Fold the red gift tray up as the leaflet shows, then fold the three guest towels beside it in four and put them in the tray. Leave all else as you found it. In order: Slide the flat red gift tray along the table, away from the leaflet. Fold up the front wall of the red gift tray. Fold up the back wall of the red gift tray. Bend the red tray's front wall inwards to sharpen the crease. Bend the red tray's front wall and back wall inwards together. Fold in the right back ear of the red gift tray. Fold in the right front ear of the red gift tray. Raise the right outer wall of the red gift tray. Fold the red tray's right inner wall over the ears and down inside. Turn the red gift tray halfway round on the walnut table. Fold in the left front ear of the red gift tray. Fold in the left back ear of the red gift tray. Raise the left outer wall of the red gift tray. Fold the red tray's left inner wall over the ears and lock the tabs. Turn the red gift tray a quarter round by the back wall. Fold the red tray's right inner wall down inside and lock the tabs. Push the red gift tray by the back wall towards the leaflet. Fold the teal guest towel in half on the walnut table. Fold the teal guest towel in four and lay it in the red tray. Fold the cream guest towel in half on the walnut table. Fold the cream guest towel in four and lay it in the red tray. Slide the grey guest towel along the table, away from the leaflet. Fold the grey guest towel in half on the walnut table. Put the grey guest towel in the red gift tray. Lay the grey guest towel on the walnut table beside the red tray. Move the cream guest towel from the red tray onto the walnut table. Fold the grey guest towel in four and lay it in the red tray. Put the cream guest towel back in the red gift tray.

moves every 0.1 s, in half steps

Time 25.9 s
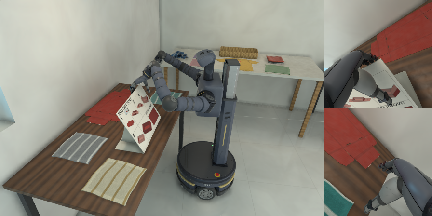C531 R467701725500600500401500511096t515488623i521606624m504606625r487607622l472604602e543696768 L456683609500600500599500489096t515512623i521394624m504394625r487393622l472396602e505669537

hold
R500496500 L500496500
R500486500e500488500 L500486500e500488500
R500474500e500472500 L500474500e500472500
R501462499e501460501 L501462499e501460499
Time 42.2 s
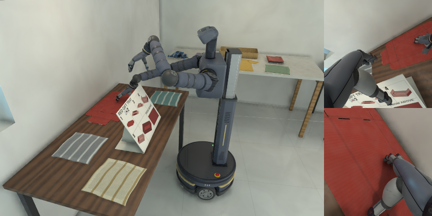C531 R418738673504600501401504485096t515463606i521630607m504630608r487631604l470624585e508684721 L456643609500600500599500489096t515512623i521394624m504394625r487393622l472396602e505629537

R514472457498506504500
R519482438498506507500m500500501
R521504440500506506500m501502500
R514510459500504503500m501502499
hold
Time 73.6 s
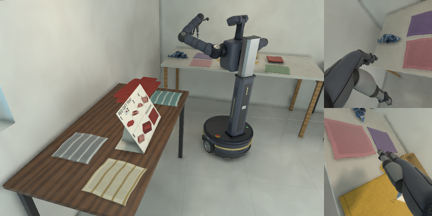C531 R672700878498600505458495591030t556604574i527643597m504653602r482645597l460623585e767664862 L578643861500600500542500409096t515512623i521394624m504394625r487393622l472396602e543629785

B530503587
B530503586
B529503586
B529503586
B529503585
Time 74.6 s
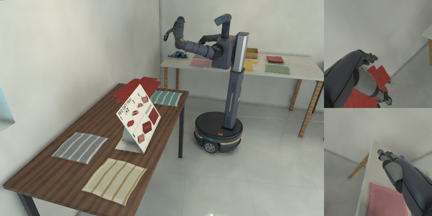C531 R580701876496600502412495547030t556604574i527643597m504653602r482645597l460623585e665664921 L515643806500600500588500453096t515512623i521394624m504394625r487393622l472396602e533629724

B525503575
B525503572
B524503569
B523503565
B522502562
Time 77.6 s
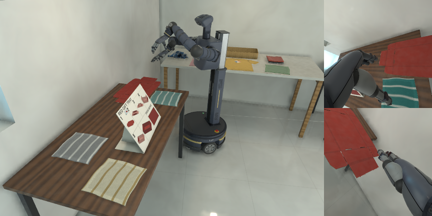C531 R494700810494600499403494478030t556604574i527643597m504653602r482645597l460623585e524663896 L490642715499600500598501522096t515512623i521394624m504394625r487393622l472396602e558629662

hold
hold
hold
hold
hold
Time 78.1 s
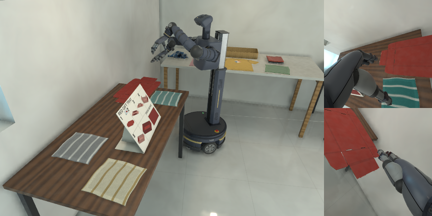C531 R493700809495600499403495478030t556604574i527643597m504653602r482645597l460623585e523663896 L490642714500600500597500522096t515512623i521394624m504394625r487393622l472396602e558629661

R506504480499502499500 L482516501500502500500t500498501i500502501m500502500r500503500l500502501 B500500500
R515506467496504498500 L466530507500504500500t500495501m500501500r500506500l500504502
R521506456494506500500 L457538510500504500500t500480504i500510503m500506501
R524508453494506500500 L456540511500504500500t500495501i500506501m500507500r500505500l500503502
R527510447493506498500 L453544511500506500500t500492500i500511500m500511500r500512500l500505503
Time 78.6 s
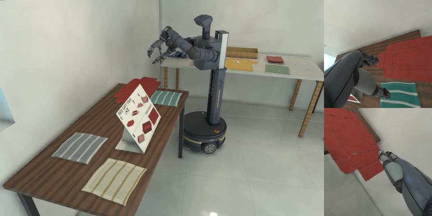C531 R498702799495600495402495482030t556604574i527643597m504653602r482645597l460623585e515667887 L480651716500600500598500519083t515500626i521404627m504401626r488401622l472400605e554632663

R528512444493506498500 L450548511500506500500t500496499i500506499m500511500r500512500
R529514440493508498500 L446552512501506501500t500493499i500504498m500512500r500512500l501509504
R529516437493508498500e458520419 L444554514501506501500t500492499i500506499m500512500r500512500l501510503
R531518436493508498500e461512419 L443556512500506500500t500492500i500510500m500512500r500512500l500511502
R531520436493508498500e463498419 L443558512499506501500t500490500i500511500m500507500r500505500l500512501
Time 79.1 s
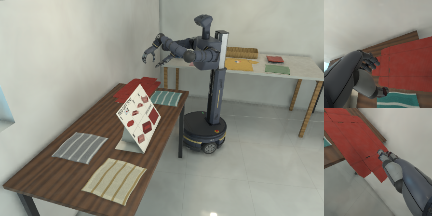C531 R506706782496599488401495490030t556604574i527643597m504653602r482645597l460623585e504672867 L465665719501600500599499513057t515489625i521416626m504419626r488421622l473415609e546639668

R532524435490508498500e469486414 L443562515499506501500t500497500i500510500m500505500r500504500l500504500
R532526435492508500500e471478413 L443564515501508501500t500498500i500504500m500504500l500504500
R531532436493508498500e476480413 L441564513501508501500t500497500i500503500
R528536436492508497500e483486417 L443566512501508501500
R525542439490510498500e491508423 L444570514499506501500t500492499i500506499m500502499
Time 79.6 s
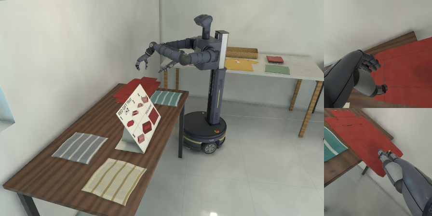C531 R514715764497598481400496498030t556604574i527643597m504653602r482645597l460623585e497668844 L449683722501600500600499506045t515483625i521424626m504424626r488423622l472421609e538647675

R522546444490510498500e501532434 L446570512499506501500t500499500i500501500m500500499
R519554450490508498500e508544447 L449570512500508500500i500499500m500499500
R516558455492508500500 L451572512501508501500
R510560461493508498500 L454572512500506503500
R505562468493508498500 L457572510500506503500
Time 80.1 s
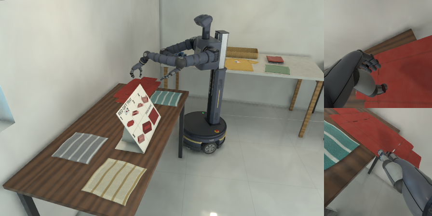C531 R517730752496596474400498507030t556604574i527643597m504653602r482645597l460623585e500679830 L436702725500600500600500500044t515482625i521424625m504424625r488423622l472421609e531657685

R501562475492506500500 L463572510500506500500e480528540
R495562480492506500500 L467572509500506500500
R492558486493506498500 L471568507500506503500
R489554488493508498500 L477566505500506503500
R488550492494506500500 L483564502500506500500
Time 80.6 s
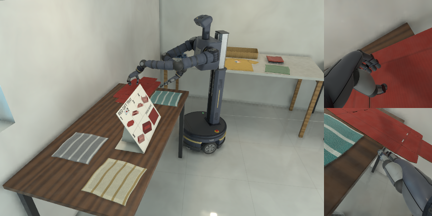C531 R516746747495595468401499513030t556604574i527643597m504653602r482645597l460623585e504690828 L428721727500600500600500494044t515483625i521424625m504424625r488423622l472421609e527666696

R489542494494504500500 L487562504500504500500
R492524497 L491556503500504500500
R497508500499502499500 L496548501499504501500
L500530500
hold
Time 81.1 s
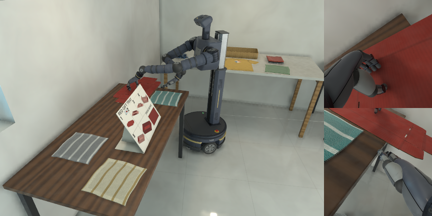C531 R514750746495594466401500515030t556604574i527643597m504653602r482645597l460623585e505693829 L426733728500600500600500491044t515483625i521424625m504424625r488423622l472421609e526673702

hold
hold
hold
L500504500
R499500499 L500510500
R489500502 L500512500
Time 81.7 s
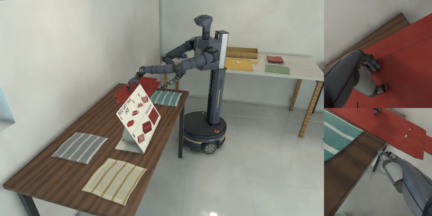C531 R514750746495594466401500515030t556604574i527643597m504653602r482645597l460623585e505693829 L426734728500600500600500491044t515483625i521424625m504424625r488423622l472421609e526674702

R477500508 L499512501
R470500512
R468500510e494484520
R468500510e494484517
R473498509e495486515 L501510499t501499500
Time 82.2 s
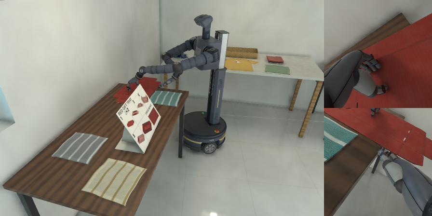C531 R506750749495594466401500515030t556604574i527643597m504653602r482645597l460623585e504690834 L426735728500600500600500491045t514484625i521424625m504424625r488423622l472421609e526674703

R483492505
R493482501 Lt501499499
R499476499
R499472499i500502498
R499470499 Lt500499500m500501500
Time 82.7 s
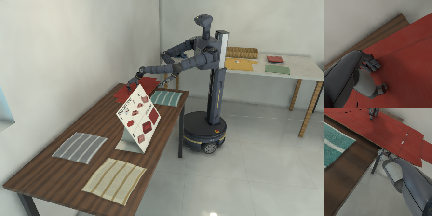C531 R505745749496594466401501515029t556604574i527643598m503652603r482645597l460623585e503688835 L426734728500600500600500491044t516482623i521424625m504423625r488423622l472421609e526674703

R496468501
R491468503i500501498m501502498 Lt499500501
R489468502i500502498m502503497e490476504 L502512496500500500500t498502501
R486472502i501502498
R486474502i502502497 Lt497505501
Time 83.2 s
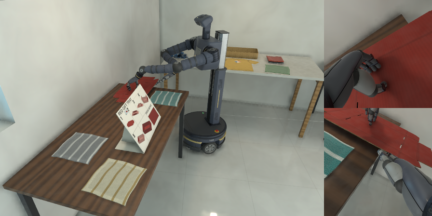C531 R504737750496594466401502515029t556604574i525642599m503652604r482645597l460623585e501683836 L426734728500600500600500490039t517478623i521424625m504424625r488423622l472421609e526674704

R486478502i502500499m503504495 Lt497506502
R484482504i502501498m503504494 Lt496507502
R484482504i502504495 Lt496508501
R483482502m503505493 Lt495510501
R483484502i502503496m503505494 Lt495511501
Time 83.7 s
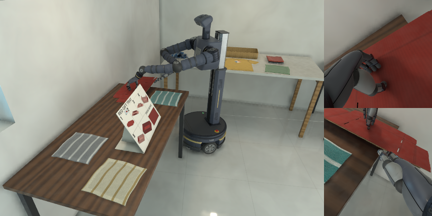C531 R501733751496594466401502515029t556604574i527643596m504652603r482645597l460623585e500681839 L426734729500600500600500491039t517477624i521424625m504424625r488423622l472421609e526674704

R481486504 Lt495512501
R480486505i502502498m503503495 Lt495513501
R479486506i501501499m503503495 Lt496513500
R480490505m503503496 Lt496514500
R481492504i501501498m503506494
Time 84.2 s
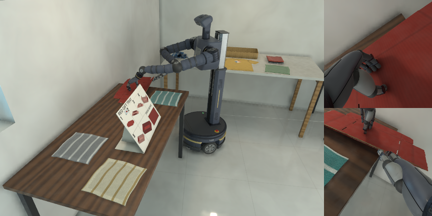C531 R496730752496594466401501515030t556604574i528644595m505653602r482645597l460623585e499678842 L426735728500600500600500491048t513487625i521423625m504424625r488423622l472421609e526674704

R486494502i500501500m502506494
R491498503i499499501m500501500e497488503 Lt500502500i500501500
Rm498497504 Lt502488499i500505499m500502499
R499502501 Lt503477496i500510498m500505498
Ri500499500m498498502 Lt504471494i500513497m500506498
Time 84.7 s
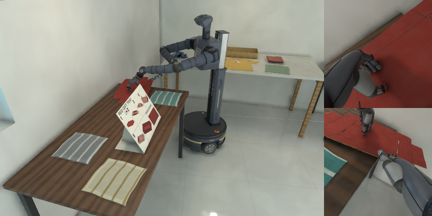C531 R495729753495594466401500515029t556604574i527641600m505654601r482645597l460623585e499676842 L427735728500600500600500491032t514476623i521431624m504428624r488423622l472421609e526674703

Ri500499500m499499501 Lt501500500i500495501m500497501
Ri500503496 Lt500513503
Lt499516503i500487503m500493502
Lt500511501i500490501m500496501
L503502497500502497500t500515500i500487500m500493500r500494500l500495500
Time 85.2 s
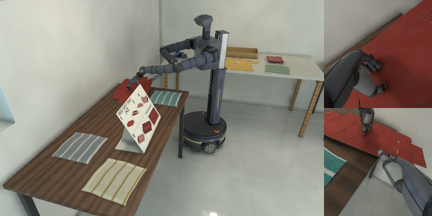C531 R495730753495594466401500515029t556604574i526641601m505654602r482645597l460623585e499676842 L426735728500600500600500490044t515482624i521423625m504423625r488423622l472421609e526674703

Ri500499500 L504490496500508497500t500524500i501477499m500485500r500486500l500487499
Ri500503496 L512478495500512500500t500525499i501469497m500478500r500480500l500481496
L520468492500514500500t500522498i500478497m500475499r500477500l500482493
R492498500503498500500 L529468490500514500500t500512499i500492499m500484500l500490495
R474498502507492502500 L534476490500516500500m500493500r500491499l499493496
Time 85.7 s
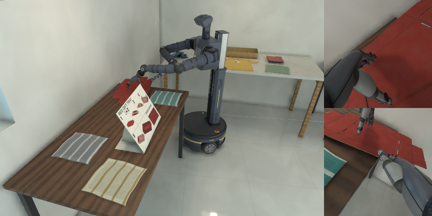C531 R493729753496594467401500514029t556604574i526641600m505654602r482645597l460623585e499676842 L431728726500600500598500479096t515513623i521392623m504394625r488395622l473400605e529672695

R457498504510486502500 L536484489500516500500i500503501
R447498505511484500500i500499500 L533490488501512499500e523492454
R442498505513482502500i501503496 L524494494501508499500
R439498505515482502500 L511498498
R438502506515480502500e496474504 L503502500500502500500
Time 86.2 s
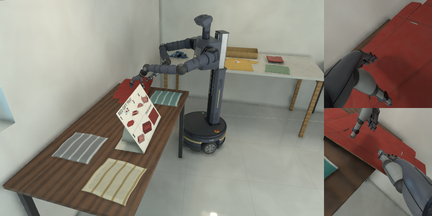C531 R478729755499598479400498497028t556604574i527641601m505654602r482645597l460623585e498671845 L437726724500600500596500471096t515513623i521394624m504394625r487393621l472399604e533671685

R435504506515480502500i500503496e496474501
R435506506515480502500i500499500e496478496 L500500500
R436510505514480501500i500503496e496484490
R442514505514480501500
R447522505513482502500
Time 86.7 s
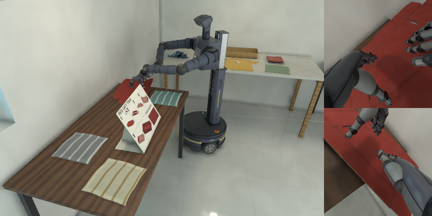C531 R462732756501600493402499478028t556604574i526641601m505654602r482645597l460623585e497665844 L437727724500600500596500470096t515513623i521394624m504394625r487393621l472399604e533671685

R457530504513484502500
R473534503513486502500i500499500
R487532501507490502500i500503497
R496526501
R500518500501498501500
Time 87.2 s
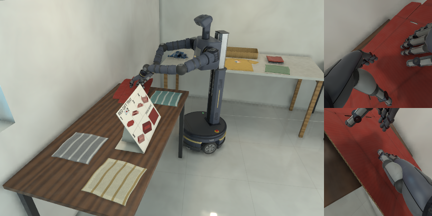C531 R456740757500600500405500469029t556604574i526642599m505654602r482645597l460623585e497668841 L437727724500600500596500471096t515513623i521394624m504394625r487393621l472399604e533671685

R500516500i500500499
R506514497i500500499
R517508495i500500499
R526506492i501502497m500498502
R529504493500500497500i501502497m501497503e500500497
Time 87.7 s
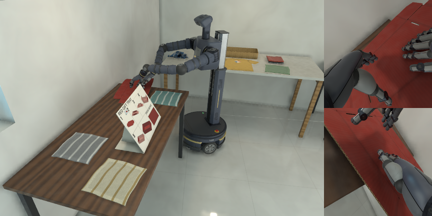C531 R459742756499600500405499469030t556604574i526642599m504655599r482645597l460623585e497670840 L437727724500600500596500470096t515513623i521394624m504394625r487393621l472399604e533671685

R530504491i501502496m501497504e499496493
R529504490i502502496
R529504490i502502496m501496505
R529504493i502502496m502496504
R530504491i501502496
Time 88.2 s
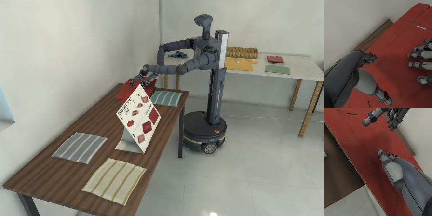C531 R466742754499600500405499469030t556604574i527643598m504656599r482645597l460623585e497670839 L437727724500600500596500470096t515513623i521394624m504394625r487393621l472399604e533671685

R529504493i501502495m502495506
R530502491
R529502493i500501497m501494507
R524504494i499500501
Rm501493507
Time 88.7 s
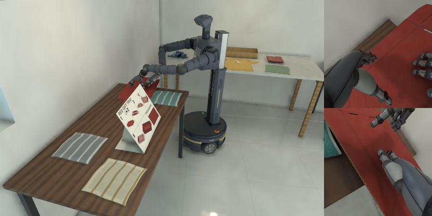C531 R472742752499600500405499469031t556604574i527645595m504655600r482645597l460623585e497671838 L437727724500600500596500470096t515513623i521394624m504394625r487393621l472398604e533671685

Rm501493507
hold
Rm501493508
R507496502499500496500
R511480503496504496500
R517468503496506496500e498484513
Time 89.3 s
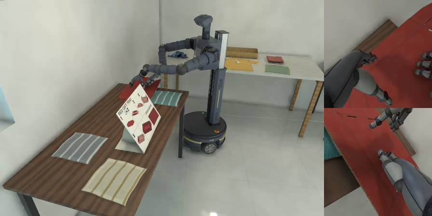C531 R474739752500600498404499471028t556604574i527644596m505649607r482645597l460623585e497670839 L437727724500600500596500471096t515513623i521394624m504394625r487393621l472398604e533671685

R524462505494506497500e497476511
R534462504493506498500m500504496
R542466502493508498500m499505494
R547468500492508497500m499505495
R554472499490508498500
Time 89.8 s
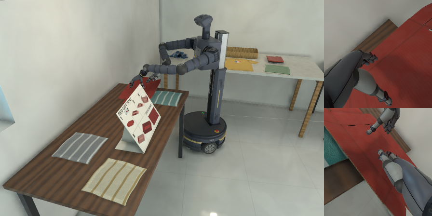C531 R484730753501600491403499478030t556604574i527644596m504653602r482645597l460623585e497667842 L437727724500600500596500470096t515513623i521394624m504394625r487393621l472398603e533671685

R559476499490508498500 L500500506
R564480498490510498500e500504492 L501504516
R564484495490510498500e499504487 L502508526500502500500l500498499
R565490494490508498500e501512483 L503512530
R567496495492508497500e502520479 L503516527499502499500
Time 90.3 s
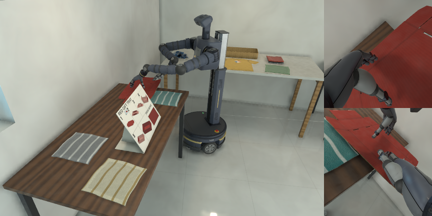C531 R501726752501598481401498486030t556604574i527644596m504654602r482645597l460623585e497669840 L438729730500600500595500470096t515513623i521394624m504394625r487393621l472396603e532672687

R568502494492510497500e502524473 L502522523499502499500
R564510492490510498500e505530470 L499526517500502500500
R560520491490508498500e508534468 L500526508500502500500
R548532490492508497500 L501522504
R534542490493508498500 L501516501
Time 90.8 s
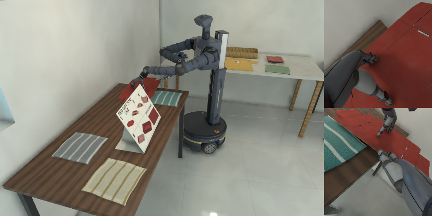C531 R516731749501596473400500495030t556604574i527644596m504654602r482645597l460623585e499677833 L438735733501600499595499468096t515513623i521394624m504394625r487393621l472396602e531675690

R517548492492508500500 L500510500
R500550497492508500500 L501514499
R487546501493506498500e508522512 L500514500
R480540502493506498500
R482528501
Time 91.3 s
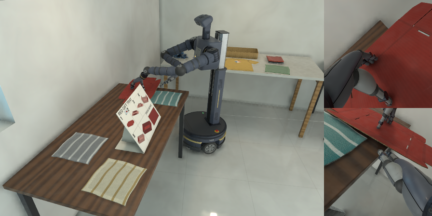C531 R515742749499594466400500501030t556604574i527644596m504654602r482645597l460623585e502685833 L437735733499600500595501468096t515513623i521394624m504395625r487393621l472396602e532676690

R490514501
Lm500498500
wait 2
Lm500498501
L501512499
R497502500
Lm500497501
hold
R497500500
hold
R494500500
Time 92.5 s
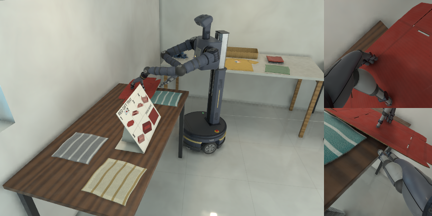C531 R515743749499594466400500501030t556604574i527644596m504654602r482645597l460623585e502686834 L438735733498600500595502468096t515513623i521394624m504394626r487393621l472396602e532676690

R486502502
R477502505 Lm500496500
R472500505
R470500506
R470500506
